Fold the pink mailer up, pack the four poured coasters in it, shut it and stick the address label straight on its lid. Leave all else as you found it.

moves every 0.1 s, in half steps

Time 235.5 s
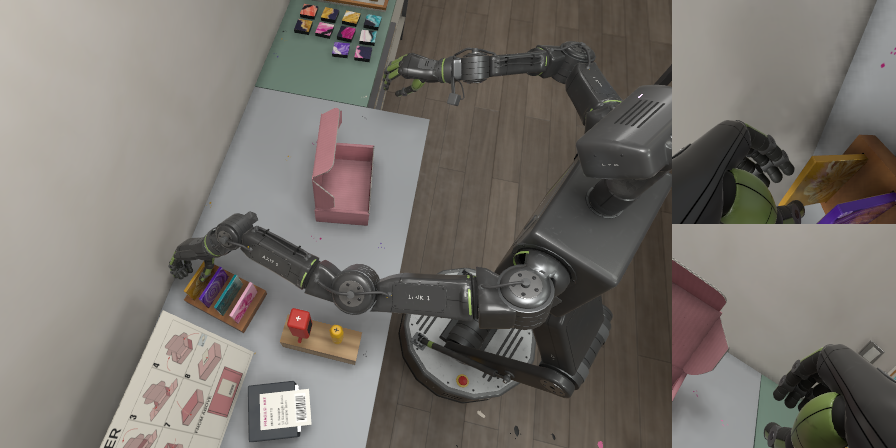C564 R536736463452587514417450524022t515528625i521566625m504566625r487566621l473568609e653721472 L409764342476585452589500455026t515474624i521433625m504432625r487432622l473430609e509720318

L506536501
L504520500
L504504497
hold
Lt500495500i500504500m500504500r500506500l500505500
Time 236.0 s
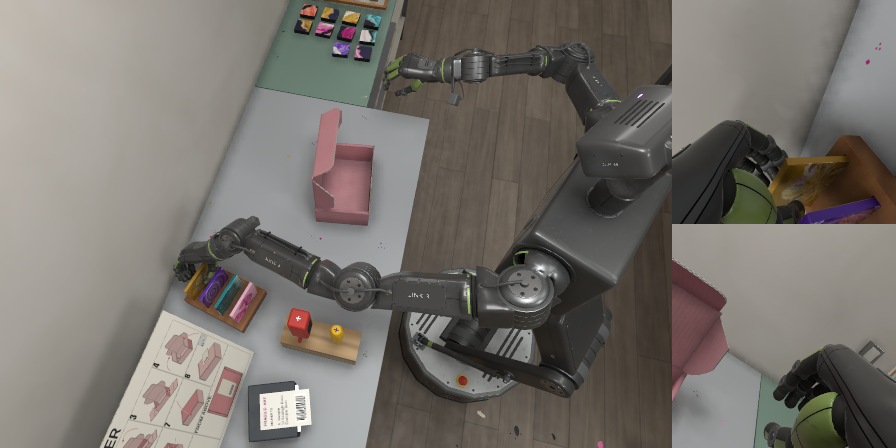C564 R536736463452587514417450524022t515528625i521566625m504566625r487566621l473568609e653721472 L410770343476585452589500455026t515474624i521433625m504432625r487432622l473430609e510722320

hold
Li500505500m500504500r500506500l500505500
Lt500496500i500505500m500504500r500506500l500505500
Li500505500m500504500r500506500l500505500
Lt500497500i500505500m500504500r500506500l500505500
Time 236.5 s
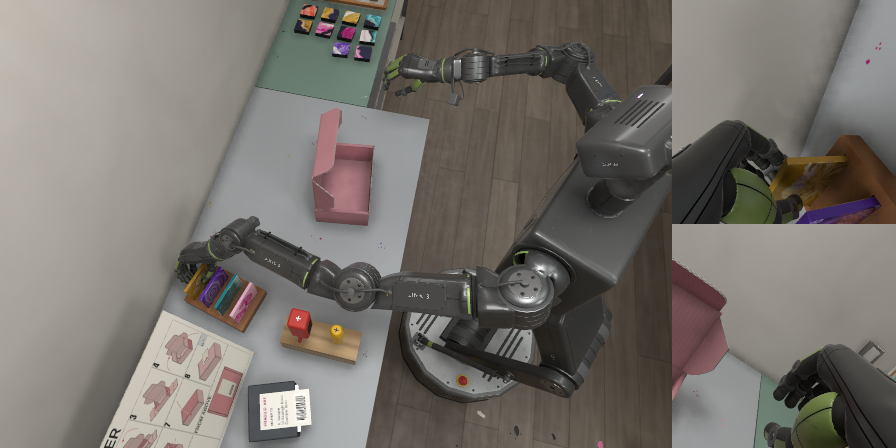C564 R536736463452587514417450524022t515528625i521566625m504566625r487566621l473568609e653721472 L410770343476585452589500455013t515467624i521440625m504439625r487442622l473438609e510722320

Lt500496500i500505500m500505500r500506500l500505500
Lt500496500i500505500m500505500r500506500l500505500
Lt500496500i500505500m500505500l500505500
Lt500501500i500503500m500505500r500501499l500505500
Li500500499m500505500
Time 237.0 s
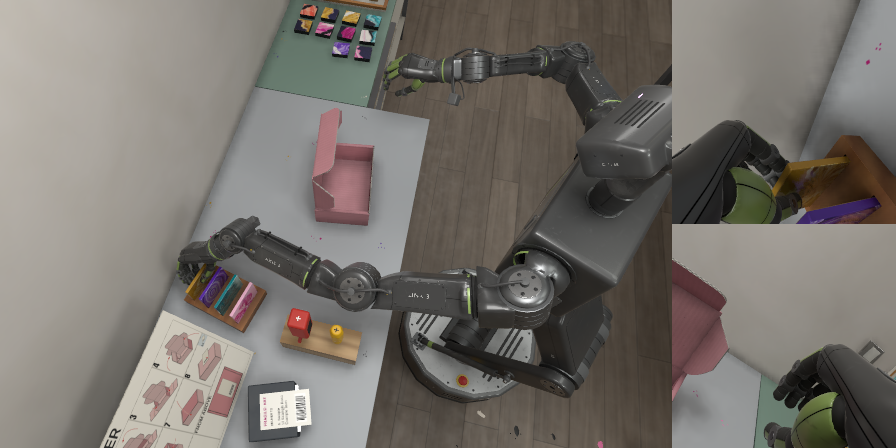C564 R536736463452587514417450524022t515528625i521566625m504566625r487566621l473568609e653721472 L410770343476585452589500455006t515466625i521446626m504446625r487447623l473445609e510722320

Lt501492497i500504498m500500499r501503499l500504500
Lt502480493i499509496m500502498r501503499
Lt503471489i499514495m501504497r501504498
Lt503470488i499515494m501506497r501505498
hold
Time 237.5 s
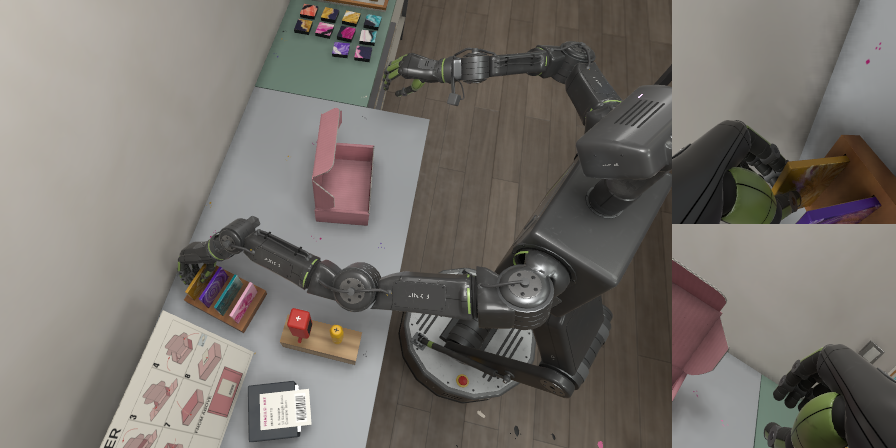C564 R536736463452587514417450524022t515528625i521566625m504566625r487566621l473568609e653721472 L410770343476585452589500455003t516464624i523446626m505446625r488447622l473449609e510722320

Lt503472488i497516493m500507497
hold
Lr500506497
hold
L504484497
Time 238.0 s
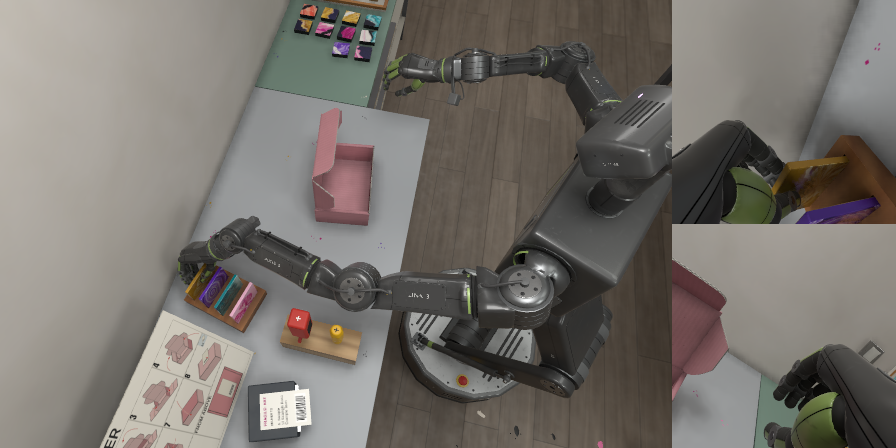C564 R536736463452587514417450524022t515528625i521566625m504566625r487566621l473568609e653721472 L410770343476585452589500455003t515464624i517447625m504446625r487448622l473449609e510722320

L503468499
L503448499
L509434505
L533420528496502500500e493480483
L560414551490504497500t501474488i503519492r501502499e494480486
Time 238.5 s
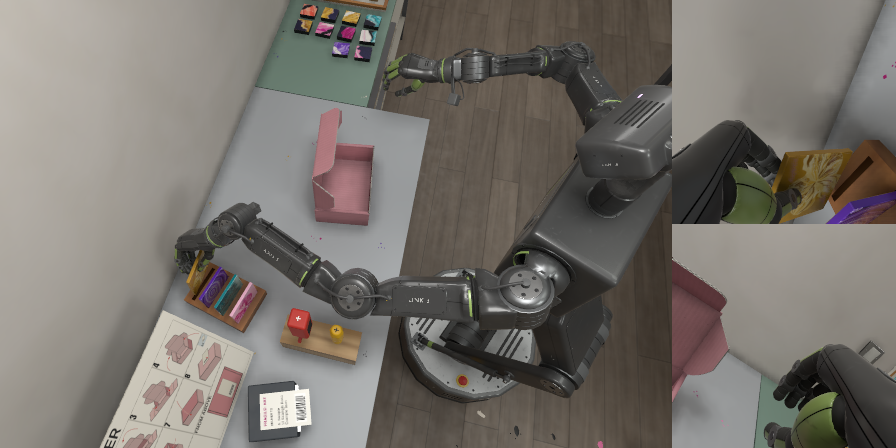C564 R536735463452587514417450524022t515528625i521566625m504566625r487566621l473568609e653721472 L414754347476584451589498454002t517462624i517445626m504447625r487451620l473449609e509718315

L581416557487506495500
L595424551486506497500t500474488i503520491
L606436543487506498500
L612446535487508495500
L620456530487508495500t497473488i496515494
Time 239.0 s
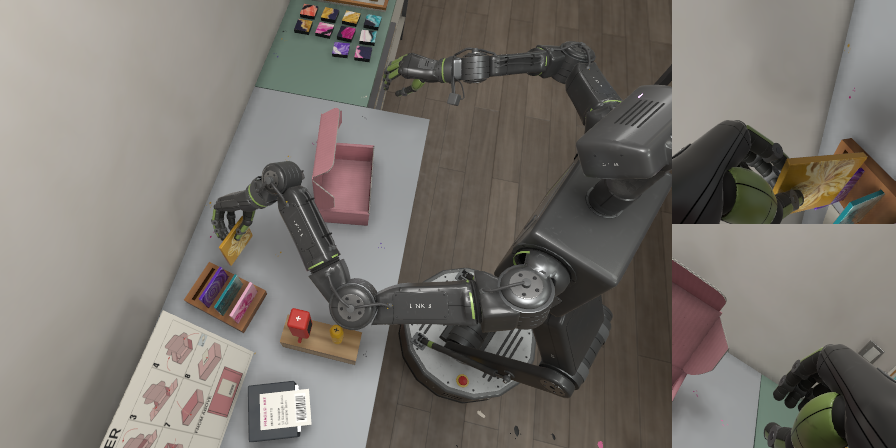C564 R536736463452587514417450524022t515528625i521566625m504566625r487566621l473568609e653721472 L441736358473578443585491448002t518464624i526447625m504447625r487448622l473449609e508717310

L623462527488510496500i494512495m500505497
L627470524488510496500
L625476523487510495500i496516493e500498509
L616484523488510496500i498518492m501506497e496478512
L604486521490510497500e491434504
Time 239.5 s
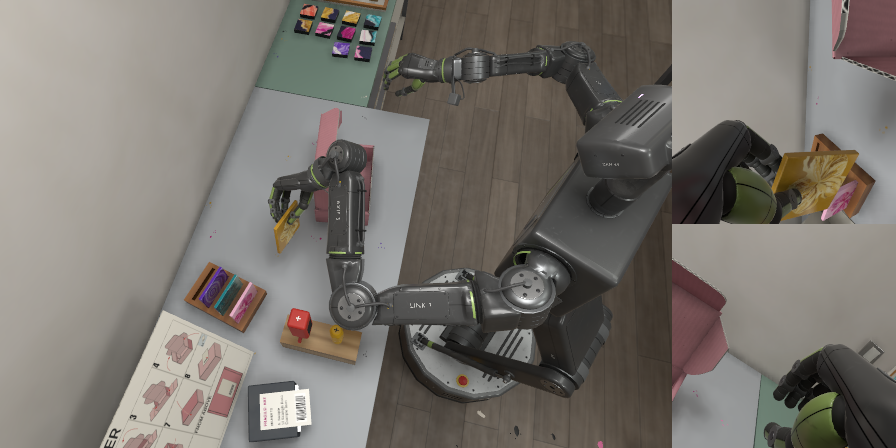C564 R536736463452587514417450524022t515528625i521566625m504566625r487566621l473568609e653721472 L470730364468572438580485441002t517462624i521445626m503447625r488449621l473449609e508716309

L603492519490510497500e490398502
Re500500500 L615496521489512499500e498386517
L625502528487514498500e507394544
L628510536486516497500t497474489e515410568
L623520545483520498500e525424591
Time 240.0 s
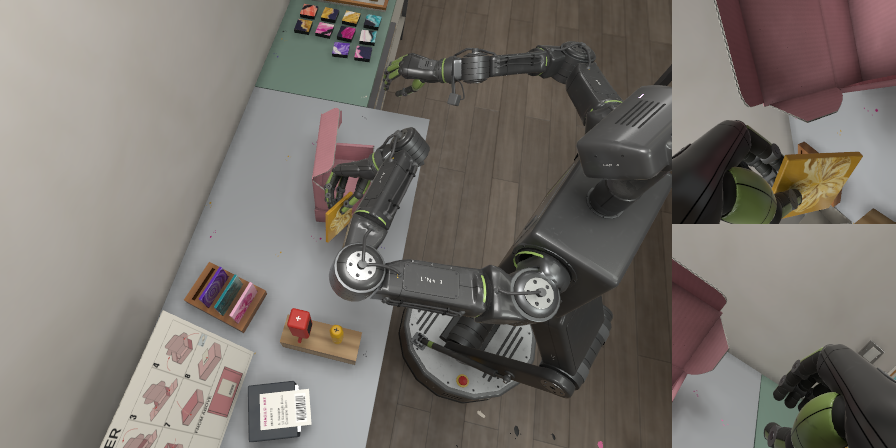C564 R537736463452587514417450524022t515528625i521566625m504566625r487566621l473568609e653721472 L504730373459564435570477432002t517463624i523446626m504447625r488448621l473449609e508689316

L610530561481524502500e538430611
L587542576480528503500e553438621
L548550590480530503500e560454616
L508554598480528503500e549492597
L471554600483526503500e532532575
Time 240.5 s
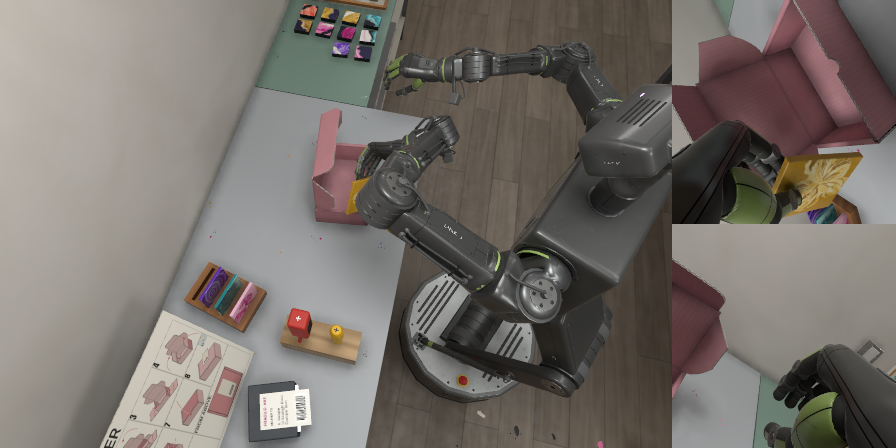C564 R537736464452587514417450524022t515528625i521566625m504566625r487566621l473568609e653721472 L517743396440549437552464423002t516463624i523446626m504447625r487448621l473449609e521677347

L458546582487522503500e513546545
L473522540496514503500
hold
L500496496
hold
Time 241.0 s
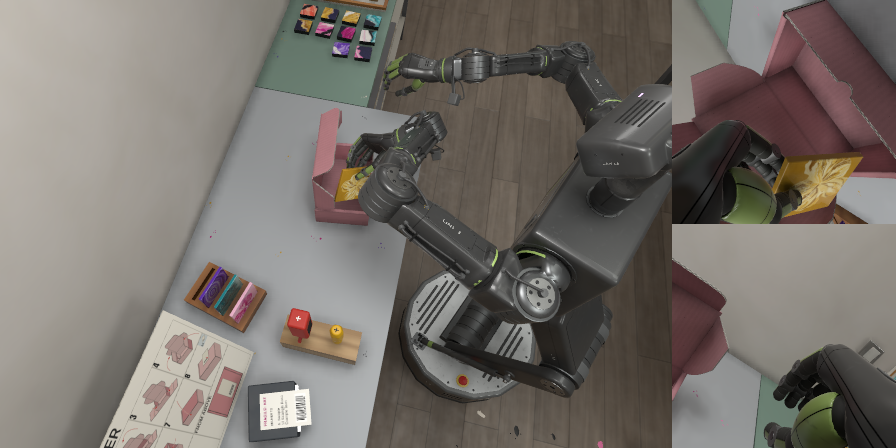C564 R537735463452587514417450524022t515528625i521566625m504566625r487566621l473568609e653721472 L512747405434546440546462420002t516463624i523446626m504447625r487448621l473449609e523682353

hold
hold
L496500498
L496500495
hold
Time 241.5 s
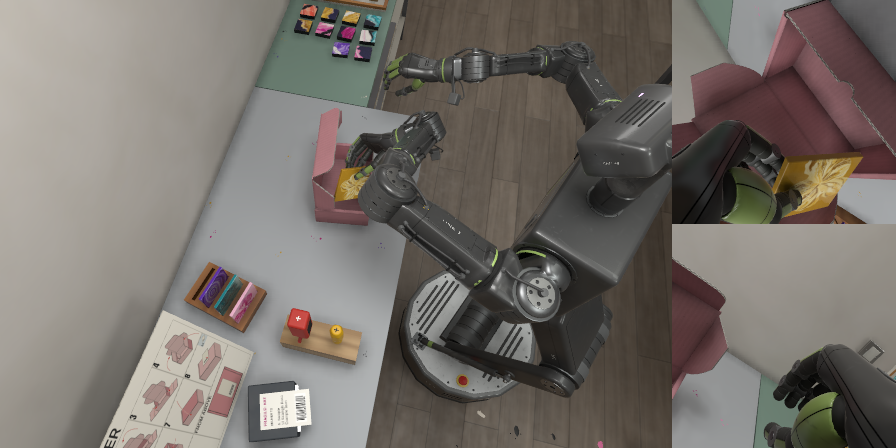C564 R537736463452587514417450524022t515528625i521566625m504566625r487566621l473568609e653721472 L511748405434546440546462420002t516463624i523446626m504447625r487448621l473449609e523683352

hold
hold
L490530506489514478500
L478564516477530457500
L472578519476536450500
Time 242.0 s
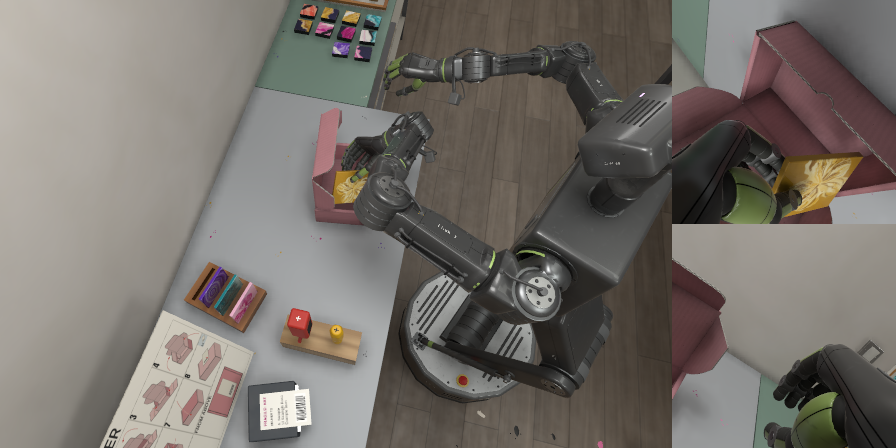C564 R537736463452587514417450524022t515528625i521566625m504566625r487566621l473568609e653721472 L508757408436553444526446420002t516463624i523446626m504447625r487448621l473449609e521687350

L473576518477536452500
L479568514481530459500
L486558511486522470500
L495542506495512484500t496473488i496518492
L501532503498504495500t497480492i497514494m501504498e506516510
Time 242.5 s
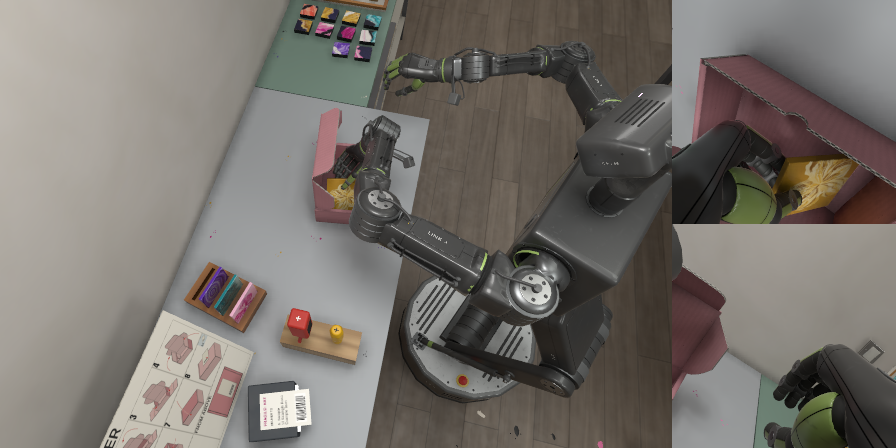C564 R537736463452587514417450524022t515528625i521566625m504566625r487566621l473568609e653721472 L504773412442563449493433426002t516464625i525447626m504447625r487448622l473449609e518699350

L502526505t499493498i498504499m500501500r500501499
L501524512t501500500i499498500m500499500r500499500l500499500
L501526512t501502500i500496500m499497500r500497500l500497500
L502530510502500501500t501499499i500499500m500500499r500501499l500499500
L502524514504500500500t501500499i500497500m500498499r501501499l500497500
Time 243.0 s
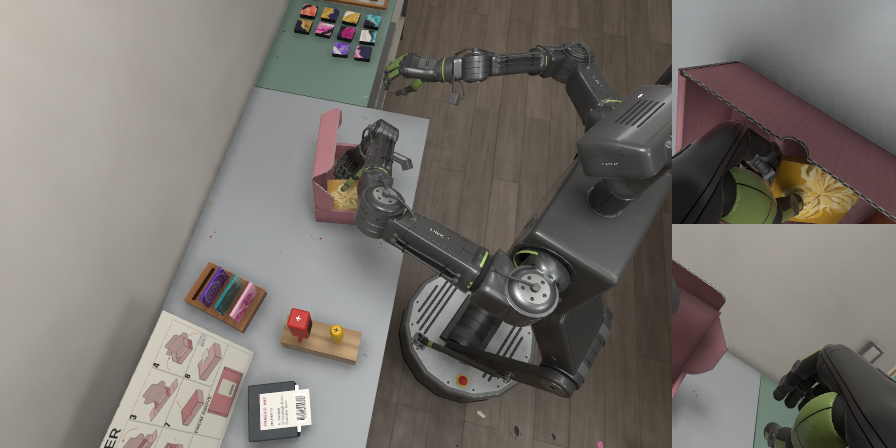C564 R537736463452587514417450524022t515528625i521566625m504566625r487566621l473568609e653721472 L504780415442563448493433426009t516468625i523444626m504444625r487443623l473447609e521704354

L503518520509500500500t500506499i500490500m500491500r500495499l500488500
L504508527514500498500t500508499i499488500m500489501r500488498l500484500
L505496530520502501500t500507499m500491501r500488498
L507468504522512509500t500502500i498496500m500496500r501492500l500493500
L513442471525522517500t500499500r501499501l500497500
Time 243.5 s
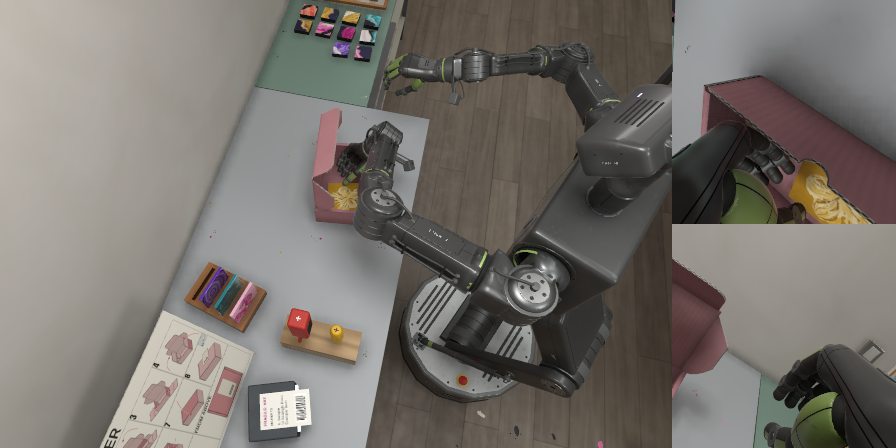C564 R537736464452587514417450524022t515528625i521566625m504566625r487566621l473568609e653721472 L506779420436568463490445417029t515476624i521432626m504433625r488430621l473431609e520704353

L515422445528528523500t500497500
L517414432528532528500
L517412423523528516500e465440392
L512418414516518499500e474444384
L505420406510508485500
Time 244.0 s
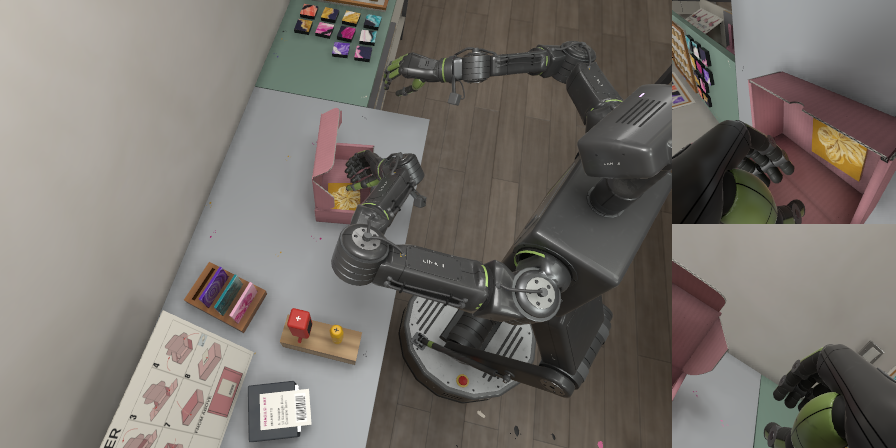C564 R537736463452587514417450524022t515528625i521566625m504566625r487566621l473568609e653721472 L509757402424564494476463410026t515474624i521432626m504433625r488432622l473430609e510688324

L499424401504502475500
L490422401501496471500
L478424403503492468500
L458428411504486466500
L434436422501480467500
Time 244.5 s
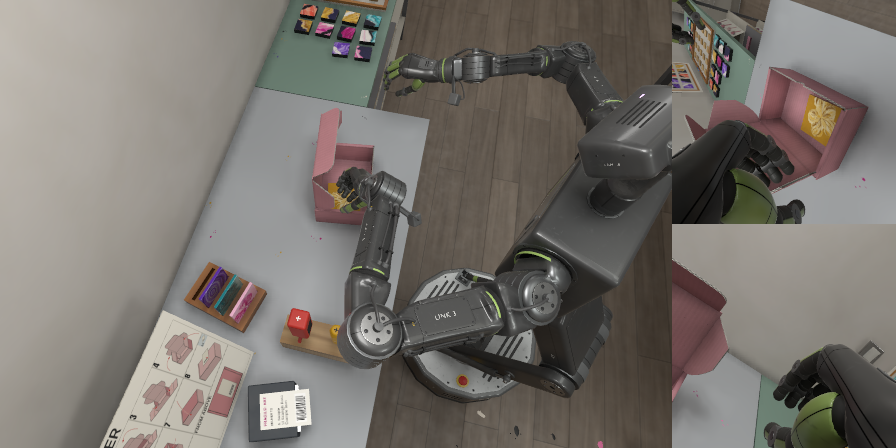C564 R537735463452587514417450524022t515528625i521566625m504566625r487566621l473568609e653721472 L503738376444583493474474407026t515474624i521432626m504433625r488432622l473430609e513682287

L409454440499472470500
L390476460498464477500e505498489
L383498474497456485500
L383510483496454494500
L385522484497452501500
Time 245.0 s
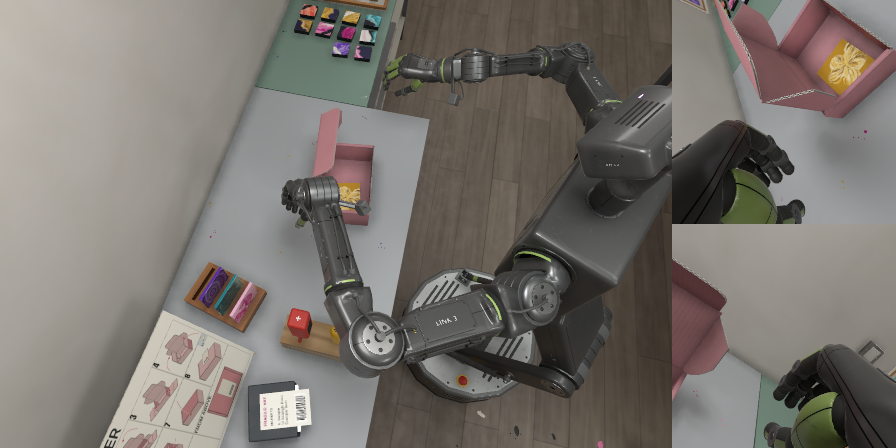C564 R536736463452587514417450524022t515528625i521566625m504566625r487566621l473568609e653721472 L474736367465590475505475403026t515474624i521432626m504433625r488432622l473430609e514683283

L386530482496450507500
L390538478499450511500
L394542470500448513500e487510543
L397544461500446518500e488514541
L400544454503446521500e491518536
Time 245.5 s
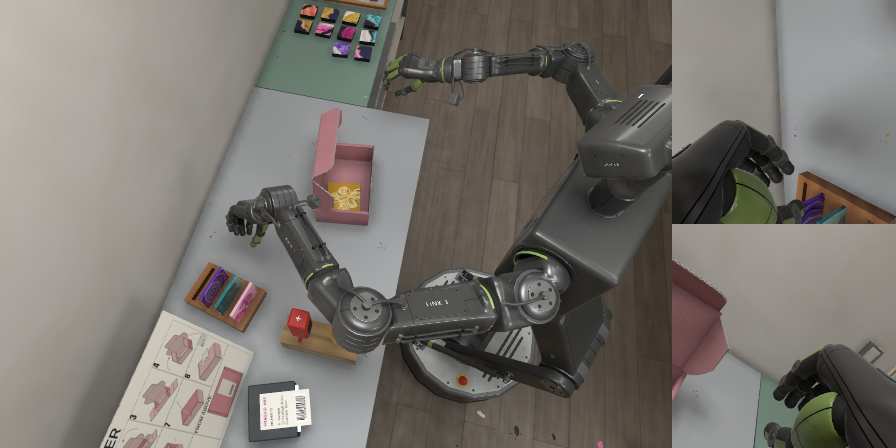C564 R536736463452587514417450524022t515528625i521566625m504566625r487566621l473568609e653721472 L444747358472587459553478418026t515474624i521432626m504433625r488432622l473430609e510686294

L406546443504448522500
L412542435508448524500
L417544429510448525500
L423544422510450525500
L446532439508464520500e494526520
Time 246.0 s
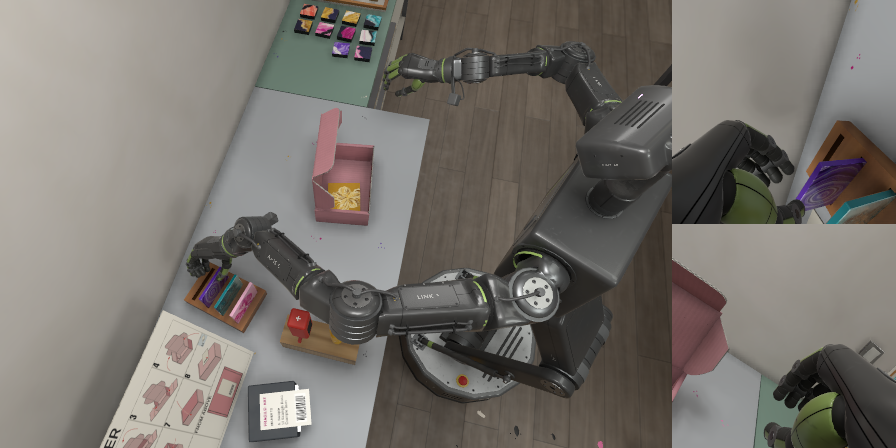C564 R536736463452587514417450524022t515528625i521566625m504566625r487566621l473568609e653721472 L421759339477585453588497452026t515474624i521432626m504433625r488432622l473430609e508695300

L478512473503484511500
hold
hold
hold
hold
hold
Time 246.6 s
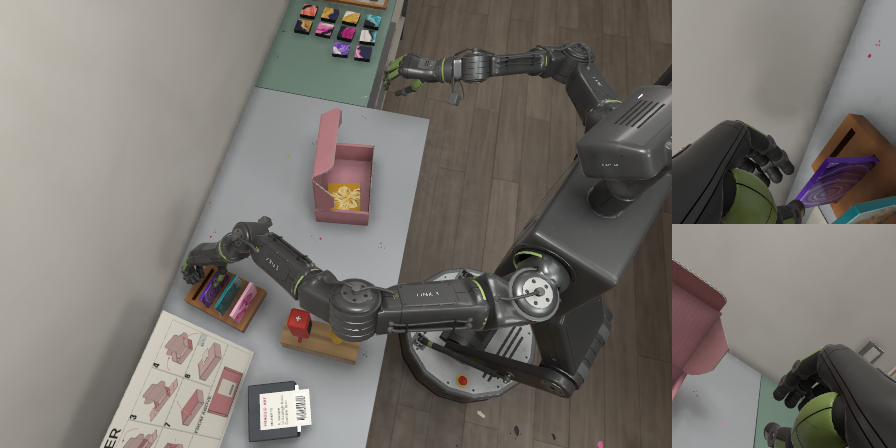C564 R536736463452587514417450524022t515528625i521566625m504566625r487566621l473568609e653721472 L419760338476585453589500455026t515474624i521432626m504433625r488432622l473430609e508695301

L504498500
hold
hold
L504500500
L506520501
L507540499
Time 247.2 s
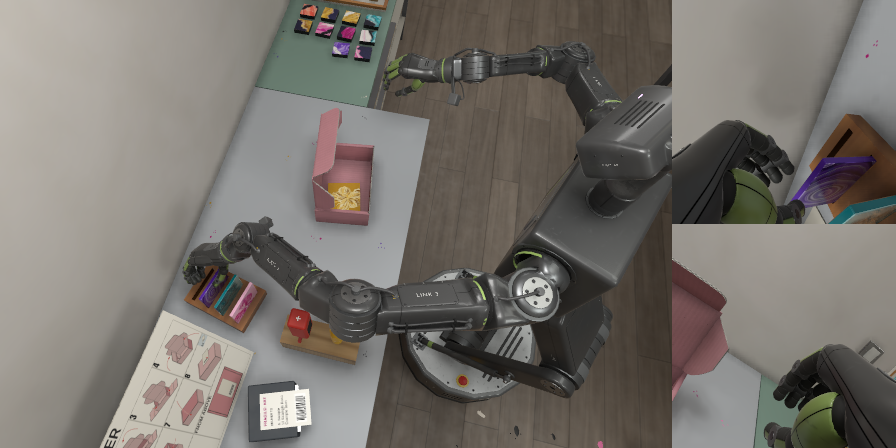C564 R536736463452587514417450524022t515528625i521566625m504566625r487566621l473568609e653721472 L420762338476585453589500455026t515474624i521432626m504433625r488432622l473430609e507696301

L505546498
L503538499
L503520499
hold
hold
Lt500496500i500507499m500504500r500506500l500505500
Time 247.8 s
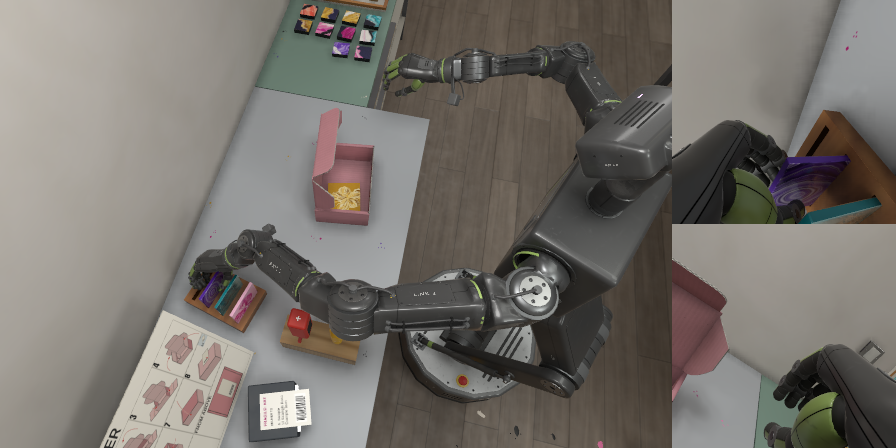C564 R536736463452587514417450524022t515528625i521566625m504566625r487566621l473568609e653721472 L420770338476585453589500455026t515474624i521432626m504433625r488432622l473430609e507700302

hold
Lm500505500r500506500l500505500
Lt499497500i500504500m500505500r500506500l500505500
Lt499497500i500503500m500505500r500506500l500505500
Li500504500m500505500r500506500l500505500
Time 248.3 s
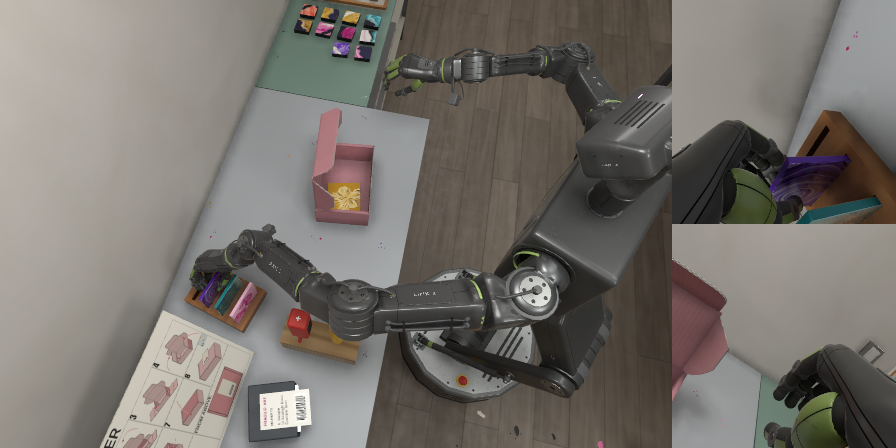C564 R536736463452587514417450524022t515528625i521566625m504566625r487566621l473568609e653721472 L420770338476585453589500455015t515469624i521440625m504439625r488440622l473437609e507700302

Lt500497500i500504500m500505500r500506500l500505500
Lt500496500i500504500m500505500r500506500l500505500
Li500504500m500505500l500505500
Lt500501500i500504500m500505500r500501499l500504500
Li500505500m500501500
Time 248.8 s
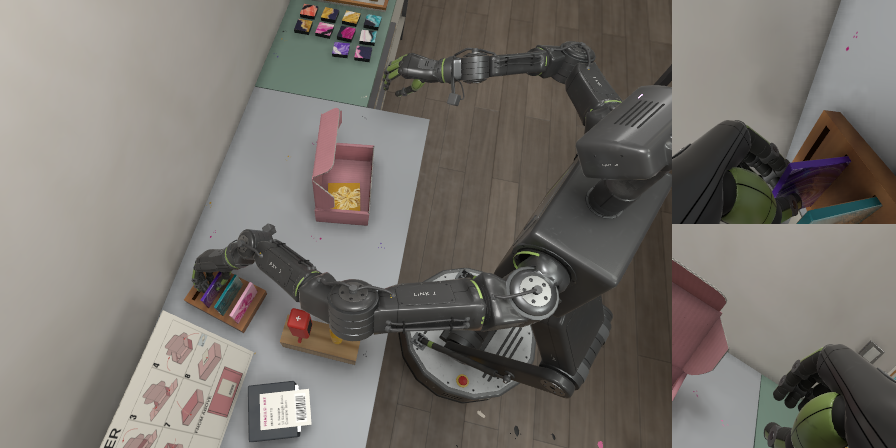C564 R536736463452587514417450524022t515528625i521566625m504566625r487566621l473568609e653721472 L420770338476585453589500455006t515467625i521445625m504446626r488447623l473445609e507700302

Lt501489497i500504499m501502499r500503499l500503500
L503498499500498500500t502477492i499508496m501504497r500502499
Lt504469487i499512493m501507496r500503499
Lt503472488r501504498
Li499514494m500509496l500501500
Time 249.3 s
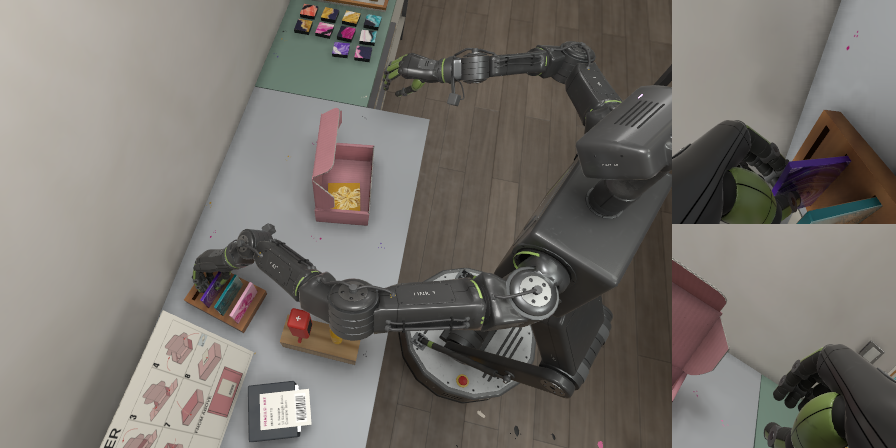C564 R536736463452587514417450524022t515528625i521566625m504566625r487566621l473568609e653721472 L420770338477585452590500455003t515464624i521446625m504447625r488447622l473449610e507700303

Lr501505498
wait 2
L504484500
L503468499
L503448499
L507434504500500500500
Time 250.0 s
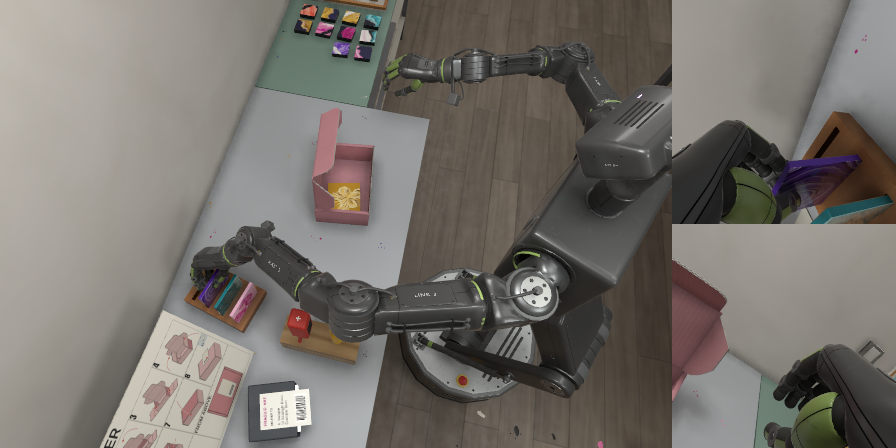C564 R536736463452587514417450524022t515528625i521566625m504566625r487566621l473568609e653721472 L420765338477585452589500455003t515464624i521447625m504447625r488448622l473449610e507698301

L526416524496508498500e504458493
L550404548491518495500e508444493
L568402557489522495500e511442492
L577408555489522495500
L587416553488524494500t502474489i498516493
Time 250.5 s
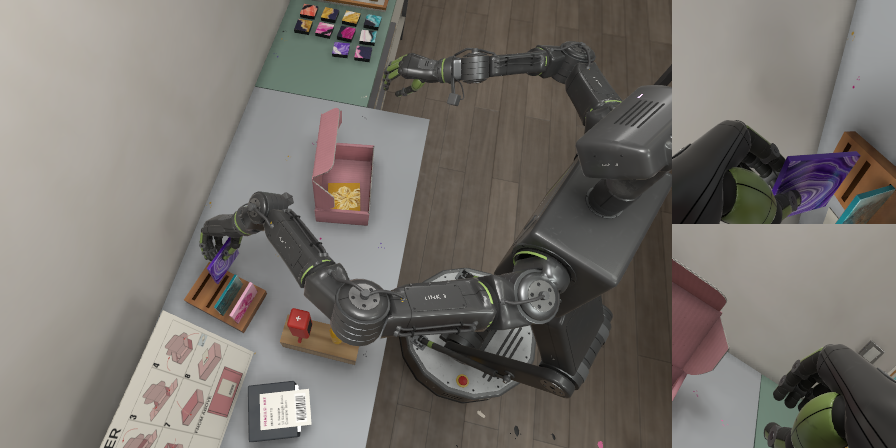C564 R536736463452587514417450524022t515528625i521566625m504566625r487566621l473568609e653721472 L433741349471582451581494442002t516464624i521446626m504448625r488449621l473449610e510684297

L595426551488524494500
L605440549488524492500e513460497
L613450547488524492500e513460502
L619462545488524494500e511466505
L624472543488524494500t501475489i502518492r500501500e510470512
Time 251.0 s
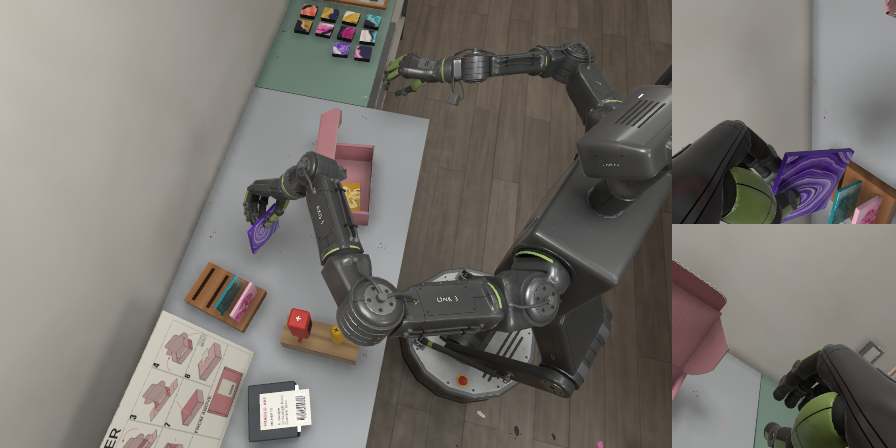C564 R536736463452587514417450524022t515528625i521566625m504566625r487566621l473568609e653721472 L461725362464578449565483426002t516463624i518445626m503448625r488451621l473449610e513674295

L627484542487524491500e509472518
L627494542487524491500e507474530
L627506542486524493500t498473489i494514494r500505498e506476541
L625514546486526493500e506478555
L620524550487526491500e506482568
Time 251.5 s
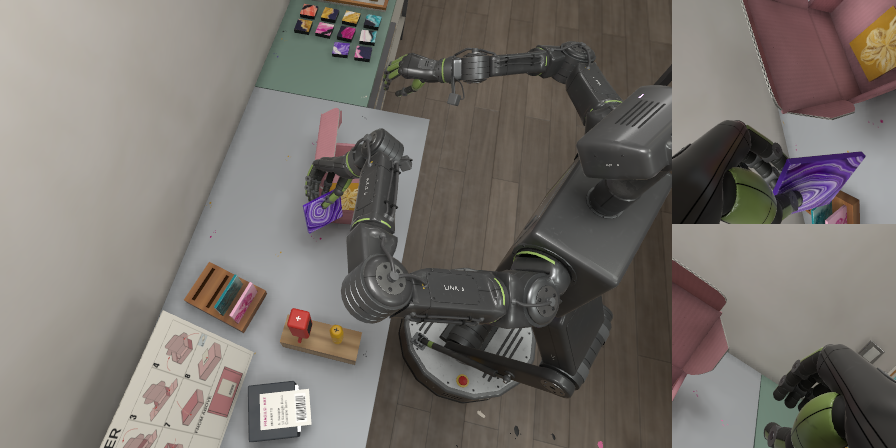C564 R536736463452587514417450524022t515528625i521566625m504566625r487566621l473568609e653721472 L494725374456574449545469416002t517464624i524446626m503448625r487449622l473449610e515667304

L615536556487528491500i496516492r501505498e506490581
L599548566484530492500e505502595
L575558577482532491500e507516605
L535560590485532490500e507530600
L496560597485530490500
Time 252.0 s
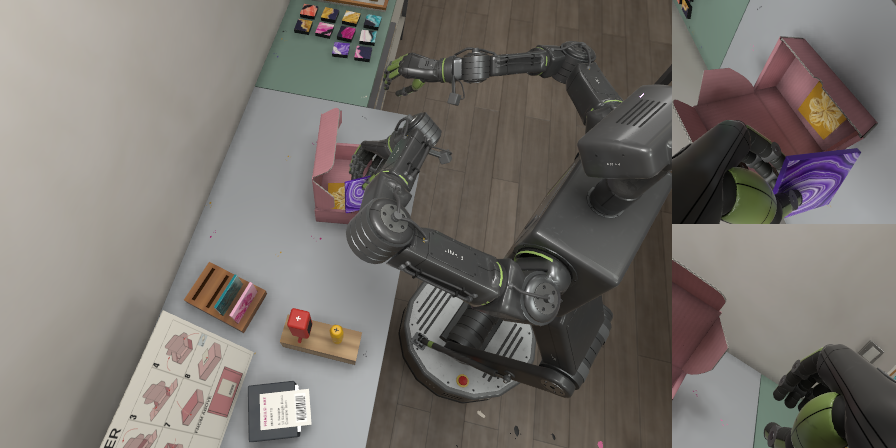C564 R537736463452587514417450524022t515528625i521566625m504566625r487566621l473568609e653721472 L516736391448570452520455413002t517464624i524445625m503448625r487450622l473449610e517668329

L457554593486526493500
L438542583489522495500
L453522548496514498500
Lt498474489i496518492r501505498
L497496496
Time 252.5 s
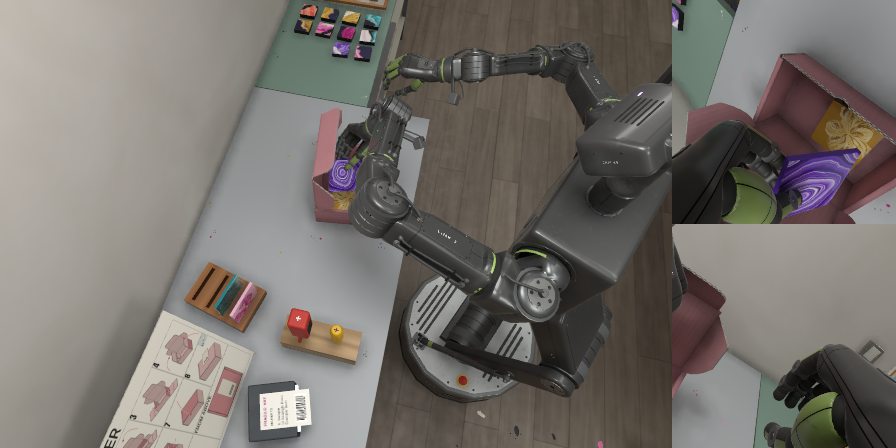C564 R536736464452587514417450524022t515528625i521566625m504566625r487566621l473568609e653721472 L506748412443569455501446416002t517464624i524446625m503448625r487450622l473449610e518678343

hold
L497502496500502500500
L494532499492504498500
L492562498484506496500e505534530
L494576499482508495500t497473488r502506497e508540533
